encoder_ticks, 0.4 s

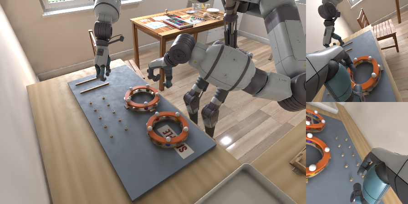R joints 117 52 -121 104 76 -25 15, 719 -181 882, 2 2 -100, 71 71 3, 13, tips 24 35 133, 26 82 135, 9 54 93. L joints 58 48 -43 122 75 -71 -21, 555 95 932, 1 -3 -100, -25 97 -3, 25, tips 24 -26 133, 25 -89 135, 9 -54 93. Torso joints 488. Base. Camera 989 676 1428, -43 -63 -64, -82 57 -1
3375,2637,673,3227,2910,1763,2216,13,24,35,133,26,82,135,9,54,93,2703,2595,1554,3438,2897,1244,1815,25,24,-26,133,25,-89,135,9,-54,93,488,0,0,2048

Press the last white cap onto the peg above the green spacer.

3380,2638,674,3229,2911,1760,2216,13,24,34,133,26,82,135,9,54,93,2670,2701,1612,3419,2979,1285,1755,25,24,-27,134,25,-89,135,9,-54,93,487,0,0,2048
